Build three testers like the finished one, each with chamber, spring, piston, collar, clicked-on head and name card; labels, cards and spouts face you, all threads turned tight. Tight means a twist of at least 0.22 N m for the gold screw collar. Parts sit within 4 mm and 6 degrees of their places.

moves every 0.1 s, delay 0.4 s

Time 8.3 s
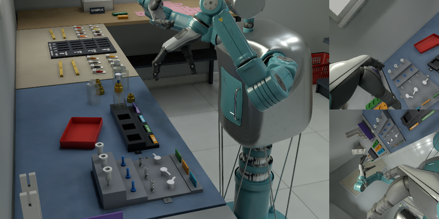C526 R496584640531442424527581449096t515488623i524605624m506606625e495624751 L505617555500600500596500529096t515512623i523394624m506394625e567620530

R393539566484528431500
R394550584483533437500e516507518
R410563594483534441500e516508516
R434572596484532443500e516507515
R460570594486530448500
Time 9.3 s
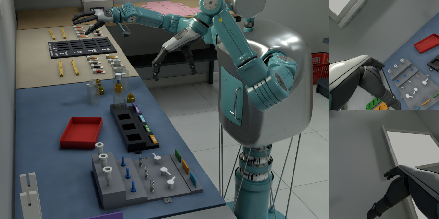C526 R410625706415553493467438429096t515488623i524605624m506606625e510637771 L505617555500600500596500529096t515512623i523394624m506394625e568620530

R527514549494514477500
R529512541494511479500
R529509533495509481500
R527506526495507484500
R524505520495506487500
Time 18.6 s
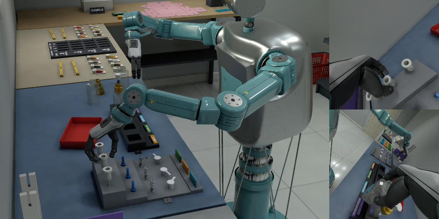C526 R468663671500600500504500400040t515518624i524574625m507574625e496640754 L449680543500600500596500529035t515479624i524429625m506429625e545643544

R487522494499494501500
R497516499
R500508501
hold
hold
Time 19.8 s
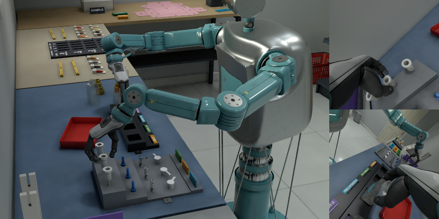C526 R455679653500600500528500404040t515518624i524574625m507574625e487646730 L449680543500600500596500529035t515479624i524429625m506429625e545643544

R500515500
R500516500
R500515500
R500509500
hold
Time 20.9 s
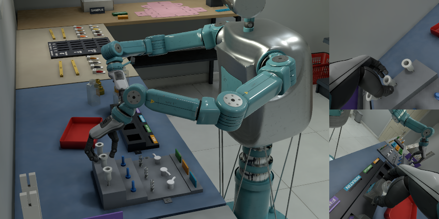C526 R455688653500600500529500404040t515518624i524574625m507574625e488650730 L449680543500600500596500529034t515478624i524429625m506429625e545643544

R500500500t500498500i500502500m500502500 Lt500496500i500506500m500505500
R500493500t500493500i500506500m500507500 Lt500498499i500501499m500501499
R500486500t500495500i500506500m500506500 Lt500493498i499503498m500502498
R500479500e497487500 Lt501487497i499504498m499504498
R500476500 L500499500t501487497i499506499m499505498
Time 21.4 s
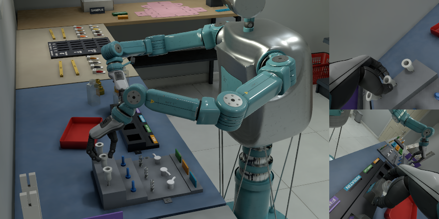C526 R455688653500600500529500404045t515516624i524576625m507576625e488651730 L449680543500600500596500529021t516473624i524437626m507437626e545643544

R500474500501501500500 L500492501m500506498
R500472500500503500500 L500483501i499507498
R500464501500507500500 L500474500
R499456506500513500500 L501468500i499507498
R498459521500519500500 L506467505499501499500
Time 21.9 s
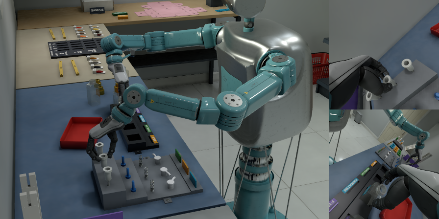C526 R455679653500600500529500404056t515511624i524582625m507583625e487646730 L450680543500600500596500529019t516471624i524436626m506437625e545643544

R497468537500523500500e510484538 L511470512499502499500
R495478548500526500500e516488547 L516476527500503500500e508490492
R495485552500528500500e521492548 L518483541500503500500
R495491554500529499500e525496547 L515488550500504500500
R495495555500530499500e528497544 L510489554501505500500
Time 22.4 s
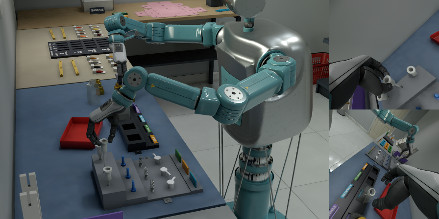C526 R455659658500600501507501400057t515511624i524582625m507583625e487638734 L451665544500600499596500528019t516471624i524437625m507438625e544637544

R495498555500531500500e530497541 L506490555501505499500
R495499555500532500500 L504490555500505499500
R495501554500531500500 L503491555500506500500
R495503554500529500500 L501491555500506500500
R495505555500528500500 L500492555501506500500
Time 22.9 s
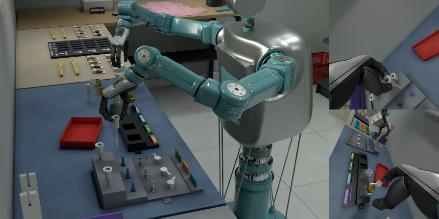C526 R452653687500600500455500411057t515511624i524582625m507583625e499634759 L458657568500600500598500521019t516471624i524437625m507438625e545634543

R494506555500526500500 L499492555501506500500
R495508553500522500500 L498493555500506500500e481490529
R495510549501519500500 L498493555500506500500
R497511537501513500500 L497493555500505500500
R498510522500508500500 L497495555501505500500
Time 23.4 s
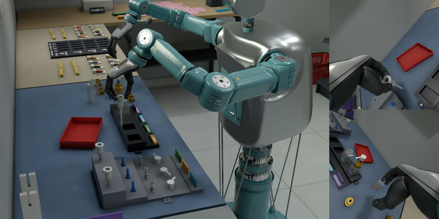C526 R449655716500600500415500447057t515511624i524582625m507583625e516633776 L459652597500600500599500511019t516471624i524437625m507438625e535631553

R498507510 L496495555501505500500
L496495555500505500500
L496497554500504500500e490488542
L496500551500503501500e494483539
L496502538501502501500e498483528
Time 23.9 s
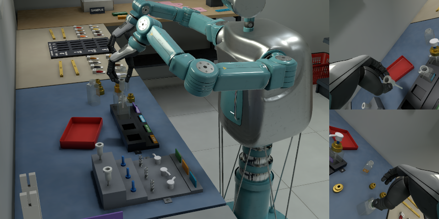C526 R448659735500600500404500471057t515511624i524582625m507583625e527632783 L458649626500600500600500501019t516471624i524437625m507438625e525627571

L497504524501502501500e500486517
L499504511
R500500499
hold
L500500499500500500500
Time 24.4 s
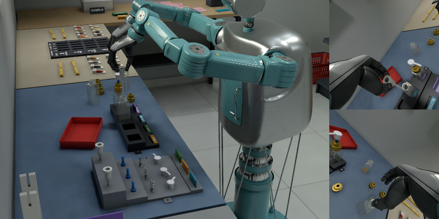C526 R447660736500600500404500471057t515511624i524582625m507583625e528632783 L456648651500600500600500495019t516471624i524437625m507438625e521620591

hold
L499500498502500499500
L498502497503500498500e501499495
L499508497e502497493
L500516499e501497495
L500527500e500501495
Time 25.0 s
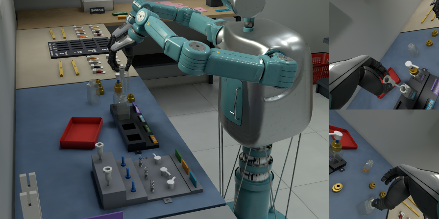C526 R448660735500600500404500471057t515511624i524582625m507583625e528632783 L456649653500600500600500494019t516471624i524437625m507438625e521618593

L500536500
L500537500
L500534500
L500528500
L500523500
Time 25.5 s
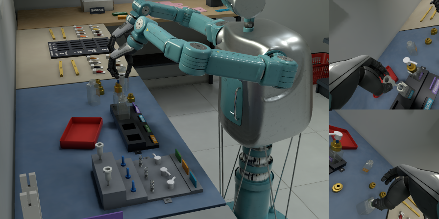C526 R448660735500600500404500471057t515511624i524582625m507583625e528632783 L455658652501600503600499494019t516471624i524437625m507438625e522618590

L500520500
L500516500
L500509500
hold
hold
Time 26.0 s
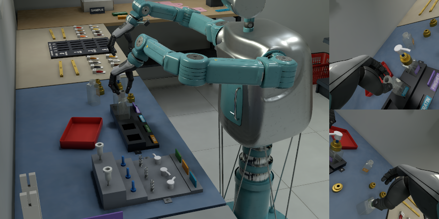C526 R448660735500600500404500471057t515511624i524582625m507583625e528632783 L455673652501600503600499494019t516471624i524437625m507438625e521627588

Lt501488497i499507498m499505499
R500500501500499500500t500501500 Lt501491497i499506498m500503499
R500501504500492500500 L500501500t500497499i500502499m500501499
R500503508500484500500 Lt500501500i500499500m500500499
R500509510500475500500 L500501500t500501500i500498500m500499500
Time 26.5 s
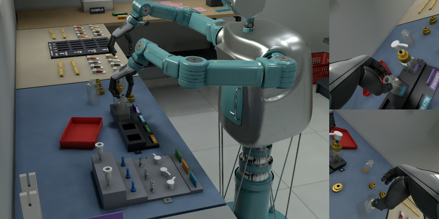C526 R448660735500600500404500471057t515511624i524582625m507583625e528632783 L455677652501600503600499494019t516471624i524437625m507438625e520629588

R500515510500469500500 Lt500502500i500498500m500498500
R500517509500467500500 Lt500502500i500497500m500497500
R500516508500467500500 L500499500t500505500i500493500m500493500
R500517508500466500500 L500493500t500504500
R500518507501467500500 L500487497
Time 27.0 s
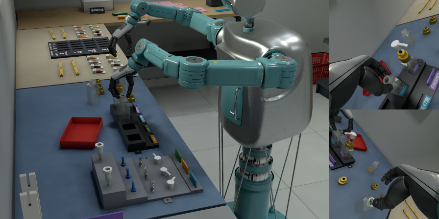C526 R448661738500600500413500451056t515512624i524582625m507583625e529632783 L455677652501600503600499494022t515473624i524436625m506436625e520629588

R499518505501472500500 L498485485m500498500
R500516503500478500500 L496486471
R500510501500487500500e493499495 L495490458
Re497497498 L494495451
L494497448
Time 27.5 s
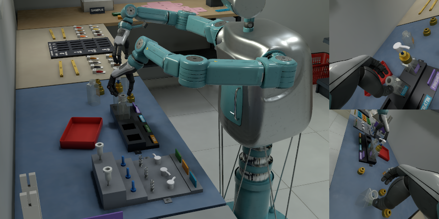C526 R448671743500600500461500408056t515512624i524582625m507583625e523635780 L455674651501600503600499494034t515478624i524428625m507429625e520628588

L494499447499500500500
L493500447
L493500448
L494501448e515501474
L494502447499499500500
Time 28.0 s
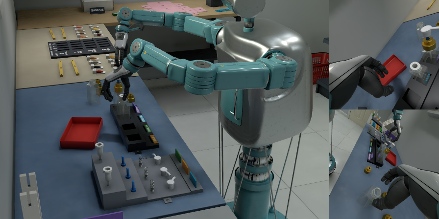C526 R448675743500600500476500403056t515512624i524582625m507583625e519636778 L452670627501600503600499494035t515478624i524428625m507428625e525627572

L493502447
L493503448499500501500
R500500500 L494504448
L494505448
L493506448
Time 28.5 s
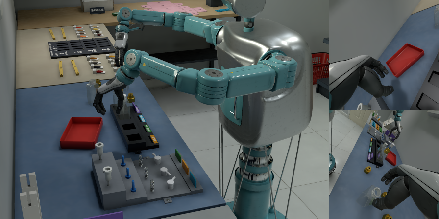C526 R448675743500600500476500403056t515512624i524582625m507583625e519636778 L449670599501600501600499495035t515478624i524428625m507428625e532629557

L493507450499500500500e506502493
L495511459
L496513470
L498515485
L499514495
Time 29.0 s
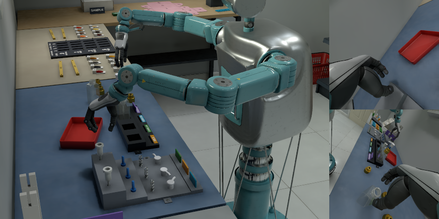C526 R448675743500600500476500403056t515512624i524582625m507583625e519636778 L445673571500600501600500494035t515478624i524428625m507428625e538632550

L500508500
hold
hold
L500501500
R500501500
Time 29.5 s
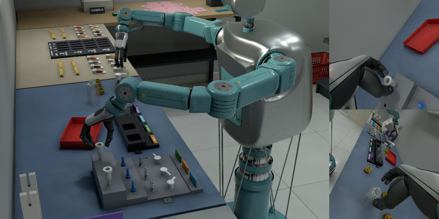C526 R448675743500600500476500403056t515512624i524582625m507583625e519636778 L444680560500600500600500494035t515478624i524428625m507428625e539635548

R500505500500501500500 L500500500
R500510501500502500500
R500516501
R500520500
R500522500
R500522500
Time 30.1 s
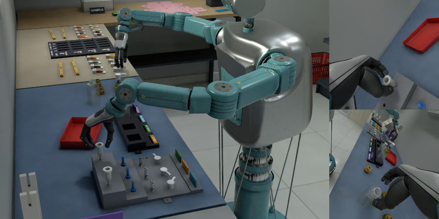C526 R448676743500600500476500403056t515512624i524582625m507583625e519636778 L444680560500600500600500494035t515478624i524428625m507428625e539636548

R500518500
R500513500
R500508500
hold
hold
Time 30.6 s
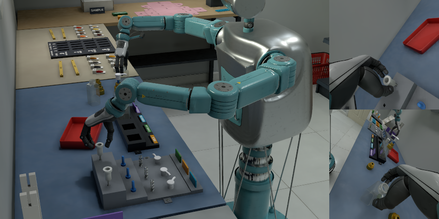C526 R448686744500600500474500403056t515512624i524582625m507583625e520638778 L444680561500600500600500494035t515478624i524428625m507428625e539636548

hold
Rt500505500i500495500m500495500
R500499500
Rt500505500i500495500m500495500
Rt500504500i500495500m500495500
Rt500504500i500495500m500495500
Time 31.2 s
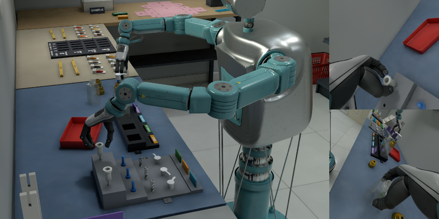C526 R448690744500600500474500403055t515512624i524582625m507582625e520639778 L444680561500600500600500494035t515478624i524428625m507428625e539636548

Rt500499500i500495500m500495500
Rt500509499i499497500m500496499
Rt501520496i499493498m499493497
Rt502529493i499490498m499490496
Rt502526493m499489496
R501495500500501500500t502526493i499486497m500486496
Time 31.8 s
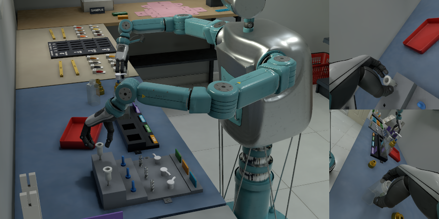C526 R448689744500600500474500403043t515516625i524574625m507575626e520639778 L444680561500600500600500494035t515478624i524428625m507428625e539636548

R500488500500503500500
R509483495500507500500
R524483486500513500500
R533485475500519500500
R532487464500523500500
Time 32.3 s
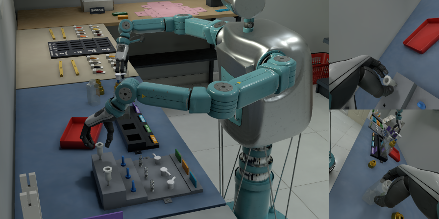C526 R448689744500600500474500403040t515520624i524575625m506575625e520639778 L444680561500600500600500494035t515478624i524428625m507428625e539636548

R527489455500526500500
R523490451500528500500
R520491450499530499500
R517491450499531499500
R514492452499531500500
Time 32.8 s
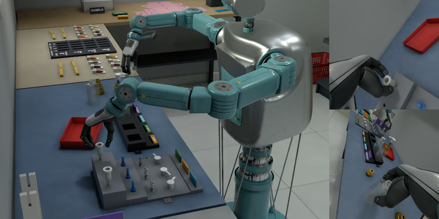C526 R459681734500600501449501414040t515519624i524574625m507574625e533633785 L444680561500600500600500494035t515478624i524428625m507428625e539636548

R512493453499532501500e452513474
R510493454499533501500
R508493455499533500500
R507494455499532500500
R507495454500532500500e444497426
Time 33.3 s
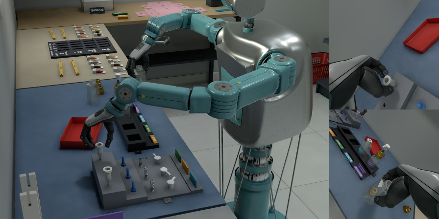C526 R469676708501600501412501452040t515519624i524574625m507574625e527635782 L444680561500600500600500494035t515478624i524428625m507428625e539636548

R507495453500532499500e454477423
R505495453501532500500e467456425
R503496453501532500500e480449425
R501496452500532501500e491455426
R498497450499532500500e500466425
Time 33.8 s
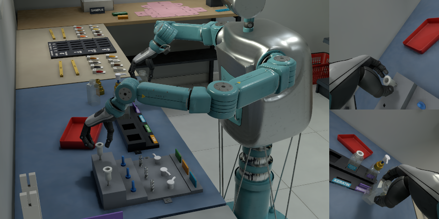C526 R474673684500600499400500509040t515519624i524574625m507574625e496640754 L444680561500600500600500494035t515478624i524428625m507428625e539636548

R495498448500531500500e508473425
R491500448500529500500e515479428
R485502450499527501500e518493433
R480504457498524501500e516511442
R475509468499519500500e514523452
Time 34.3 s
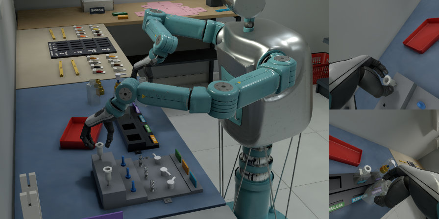C526 R475671658500600500422500563040t515519624i524574625m507574625e486618714 L444680561500600500600500494035t515478624i524428625m507428625e539636548

R473514477499516500500
R483516488500512501500
R494517496500507501500
R498512500
Rt503526493
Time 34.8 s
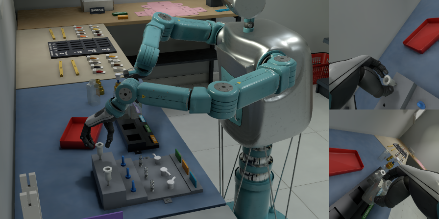C526 R466673635500600500459500591040t515519624i524574625m507574625e495618680 L444680560500600500600500494035t515478624i524428625m507428625e539636548

hold
hold
R500502501500501501500
R501504501
R501506501
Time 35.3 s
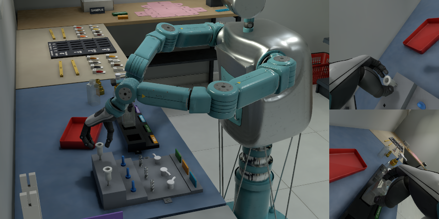C526 R462679631500600500471500596040t515519624i524574625m507574625e498624673 L444680561500600500600500494035t515478624i524428625m507428625e539636548

R500507500
R500511500e498513500
R500515500e498515500
R500516500e500511499
R500514500
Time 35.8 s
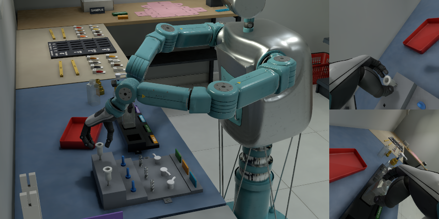C526 R462680632499600500472500596040t516519624i524574625m507574625e497625673 L444680561500600500600500494035t515478624i524428625m507428625e539636548

R500508500
hold
R500502500
hold
Rt502520496i498490499m499490498 Lt500498500i500503500m500502500
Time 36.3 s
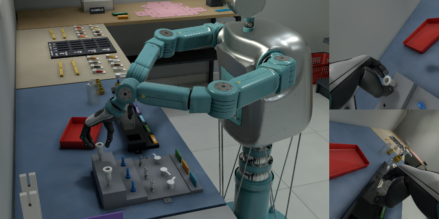C526 R462687632499600500472500596040t516519624i524574625m507574625e497630673 L444680561500600500600500494035t515478624i524428625m507428625e539635548

Rt500507499i499497499m500497499 Lt500496500i500505500m500505500
R500503500t500499500i500501500m500501500 Lt500496500
Rt500499500 L500500501t500496500i500505500m500505500
Rt500499500i501502500m500502500 Lt500497500i500505500m500505500
Rt500498500i500502500m500502500 Lt500497500i500505500m500505500
R500499500t500494500i500506500m500506500 Lt500497500i500505500m500505500
R500492500t500494500 Lt499500500i499501500m500501500
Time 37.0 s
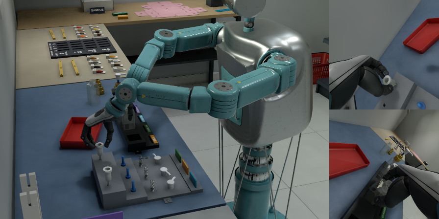C526 R462688632499600500472500596042t516518624i524575625m507575625e497631673 L444680561500600500600500494028t515475624i524432625m507432625e539635548

R500485500t500496500 Lt500495499i499502499m500502499
R500480500t500499500 Lt501489497i499504498m500504498
R500476500e501483499 Lt501486496i499505498m499505497
R500474500500499500500e502479499
R500472500500497500500e503476501 Li499507499m500506498
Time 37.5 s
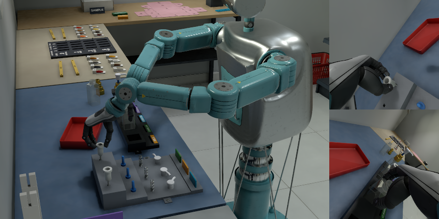C526 R462687632499600500472500596054t515512624i524581625m507581625e497631673 L444680561500600500600500494021t515474625i524438626m507437626e539635548

R499464501500492500500e502472507 Li499507498
R497457505500485500500e498468514
R489459518500479500500e492466532 Le500502500
R480468532500475500500e489464549
R473479542500472499500e488470559
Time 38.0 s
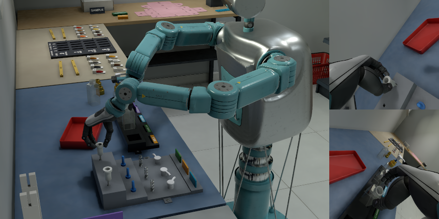C526 R462675632499600500470500595056t515511624i524582625m507582625e498621674 L444680561500600500600500494019t515471624i524438625m506437625e539635548

R472488545500470499500e489480564
R472494544500469500500
R473498544500468500500
R473500543500467499500
R473502543500468500500
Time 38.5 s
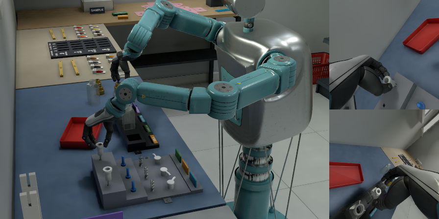C526 R454656643499600500436499576056t515511624i524582625m507582625e494604693 L444680561500600500600500494018t515471624i524438625m507437625e539636548

R473504543500468500500
R473506543501468500500 L500499500
R472508543501468500500 L499492500
R472510544500468500500 L500484500
R472514545500469500500 L500475500
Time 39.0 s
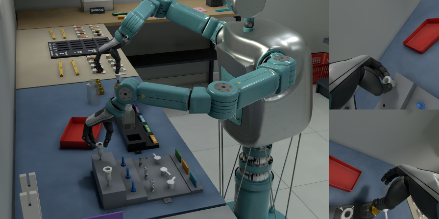C526 R440655667500600499404500528056t515511624i524582625m507582625e492604728 L444680561500600500600500494018t515471624i524438625m507437625e539636548

R473518544500471500500 L500470501
R477526537500474500500 L502469507
R482532528500478501500 L504471516e501483501
R490530515501485501500 L508475529e502483500
R496523506501491501500 L511479541
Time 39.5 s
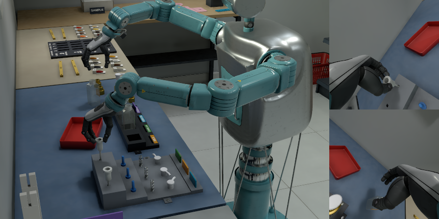C526 R425660690500600500405500470056t515511624i524582625m507582625e497616752 L444674561500600500600500494018t515471624i524438625m507437625e539633549

R500512500 L512482548
L512484550
L513486550
R500500500 L513487550
L513487550e491487515
